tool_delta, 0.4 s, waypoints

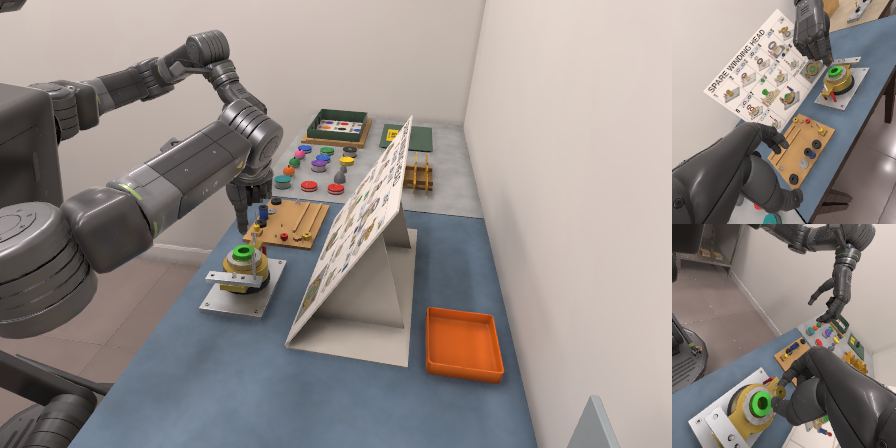R -147 399 694, 0 100 2, -22 -2 98, 7, tips 16 31 125, 16 60 125, 6 45 63, -10 43 56, -22 41 51. L -192 371 976, 0 100 0, -82 0 57, 61, tips 15 -9 124, 24 -85 126, 6 -85 125, -10 -40 66, -21 -40 59. Base. Camera 533, 2 50 87, 100 -3 0

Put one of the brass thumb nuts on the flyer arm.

R516451516500501481493t501511497i501489497m500500500r500500500l501499501 L500500500500500500500t500500500i500500500m500500500r500500499l499500499
